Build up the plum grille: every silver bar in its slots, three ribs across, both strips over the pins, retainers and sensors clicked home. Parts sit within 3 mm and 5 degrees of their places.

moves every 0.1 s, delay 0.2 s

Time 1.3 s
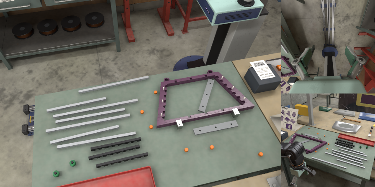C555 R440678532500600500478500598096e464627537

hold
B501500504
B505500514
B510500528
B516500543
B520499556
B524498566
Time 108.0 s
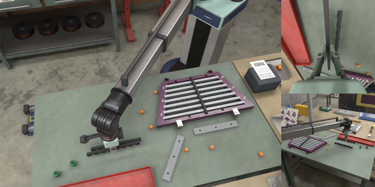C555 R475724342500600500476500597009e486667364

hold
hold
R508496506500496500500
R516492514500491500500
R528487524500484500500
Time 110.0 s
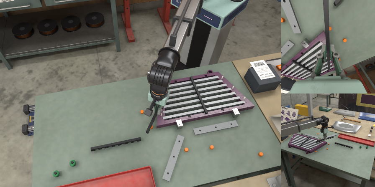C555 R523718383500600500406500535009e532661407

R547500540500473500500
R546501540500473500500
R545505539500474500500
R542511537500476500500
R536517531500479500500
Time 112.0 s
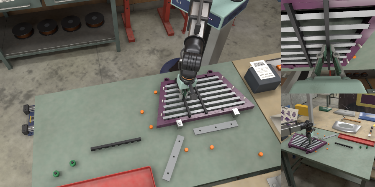C555 R552730408500600500402500478009e557671432

R500502500
hold
hold
R500502500500500500514
R500502500500500500511
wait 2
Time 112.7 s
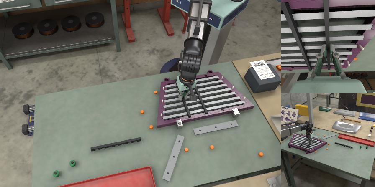C555 R552732408500600500402500478009e557673432

hold
hold
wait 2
R500488500
R499476499500501500500
R491466493500505500500
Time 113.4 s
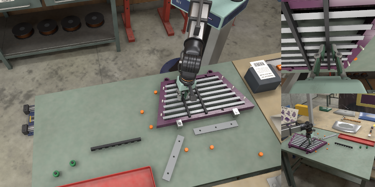C555 R552733408500600500402500478020e557674432

R482465487500511500505
R471474478500517500500
R463485472500522500500
R458493468500525500500
R455498466500527500497
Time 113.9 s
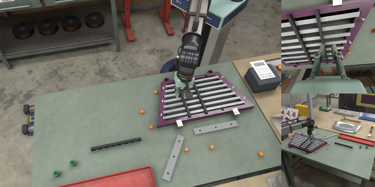C555 R545721403500600500400500493025e551664427

R454499466500527500500
R455500466500527500500
R455500466500527500500
R455500466500527500500
R454500466500527501500
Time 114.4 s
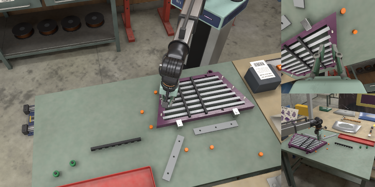C555 R530721391500600500403500524022e539664416

R454500466500527501500
R454500466500527501500
R455500466499527500500
R455500465499527500500
R455500466499527500500
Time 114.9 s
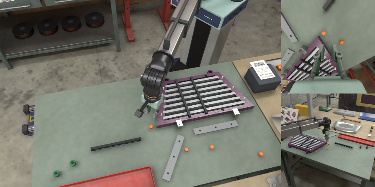C555 R512721378500600500418500557022e523664402

R455500465500527500500
R454500466500527500500
R454501466500527500500
R455502466500527501500
R456507467500526501500
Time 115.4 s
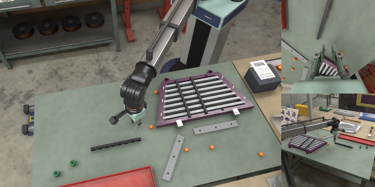C555 R493721364500600500446500584022e504664386

R458513469500525501500
R465520474500521500500
R473524479500516500500
R483519487500510500500
hold
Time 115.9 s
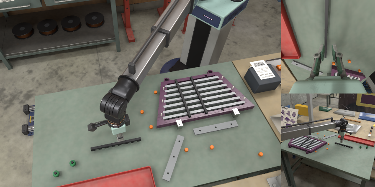C555 R479725353500600500472500596022e492666376

hold
hold
hold
R500506500
R500510500
R500516500
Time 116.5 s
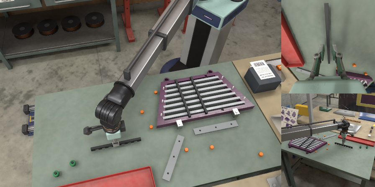C555 R476729351500600500478500598022e488671373

R500518500
R500517500
R500515500
hold
R500506500
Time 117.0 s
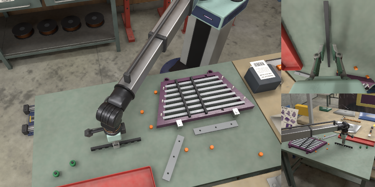C555 R476734351500600500478500598022e488675373

hold
R500501500500501500478
hold
hold
hold
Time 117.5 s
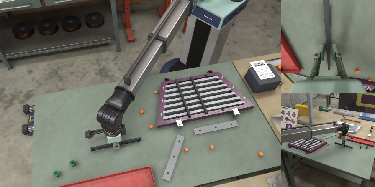C555 R476736351500600500478500598022e488678373

hold
hold
R500487500
R500474500
R500464500
R500463500
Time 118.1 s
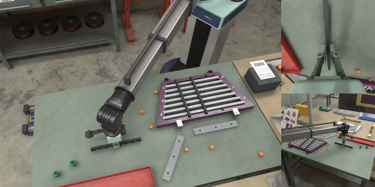C555 R476736351500600500479500598009e488677373

R500472500
hold
hold
hold
hold
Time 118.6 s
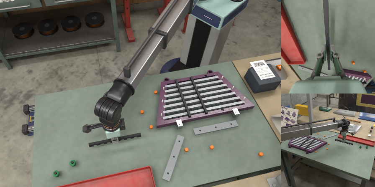C555 R476724351500600500479500598009e488667373

hold
R509495506500496500500
R520491512500491500500
R537486521499485500500
R549485528499481500500
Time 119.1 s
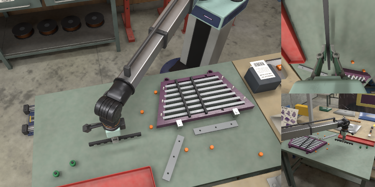C555 R478723352500600500476500597009e490666374

R558487533500478500500
R562490536500476500500
R564494537501475500500
R564496537500474500500
R565498537500474500500
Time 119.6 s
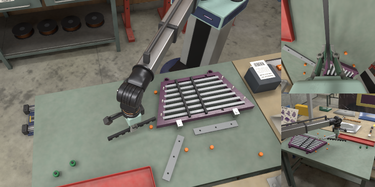C555 R496718362500600499453500588009e505662384

R565499537500474499500
R565499538501475499500
R565500538501475499500
R564500537500475500500
R564500537500474500500
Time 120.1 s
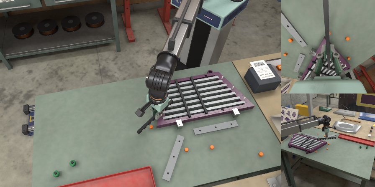C555 R523718378500600500424500565009e532661402

R564500537500475500500
R565500538500475500500
R565500538500475499500
R564500538500474499500
R564499537501474499500
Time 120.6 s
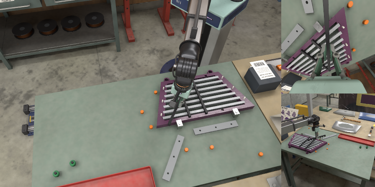C555 R548718392500600499407500537009e554661417

R564500537501474500500
R565500537500475500500
R564502537500475500500
R562506536500476499500
R557512533500477499500
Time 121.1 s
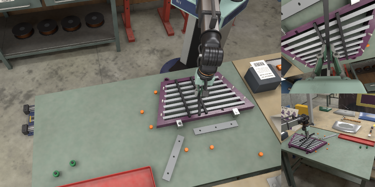C555 R573718406500600500400500504009e575661431

R546518527500482499500
R534521520500486500500
R521516513
hold
hold
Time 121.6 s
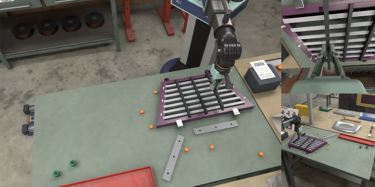C555 R589723415500600500402500481009e588665440

hold
R500501500
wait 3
R500505500
R500510500
R500515500
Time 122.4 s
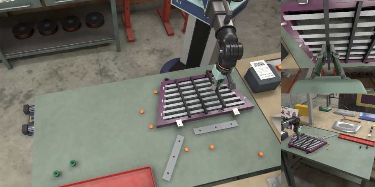C555 R591725416500600500402500479009e590667442

R500517500
R500517500
R500515500
R500511500
hold
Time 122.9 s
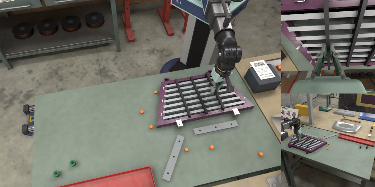C555 R591730416500600500402500479009e590671442

hold
hold
R500501500500500500514
R500501500500500500511
hold
hold
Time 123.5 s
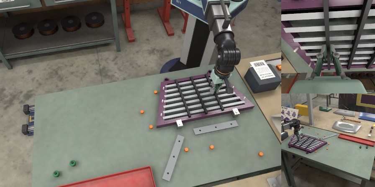C555 R591732417500600500402500479009e590673442

hold
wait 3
R500489500
R499478499
R494468491500502500500
R487466481500504500522
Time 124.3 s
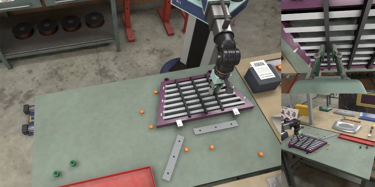C555 R591732416500600500402500479020e590673442

R477474465500507500500
R468483453500510500500
R463492444500512500500
R459496441500513500500
R459499440500514500500
